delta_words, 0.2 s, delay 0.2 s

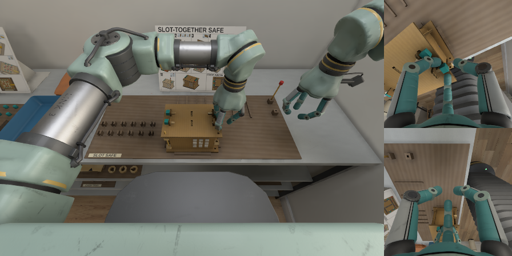R 333 364 325, 0 100 0, -50 0 -86, 27, tips 0 -22 146, 18 11 146, -19 11 146. L 108 419 327, -2 100 -3, 100 2 -1, 33, tips 0 21 146, 21 -12 145, -24 -15 147. Base. Head 0 54. Camera 561, 0 82 58, 100 0 0

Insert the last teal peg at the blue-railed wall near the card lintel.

R away 1 open 1t500500500i500500500m500500500 L left 5 up 4 away 1 tipaway 1 tipleft 12 open 8t500501500i507494502m501501500 B500500500
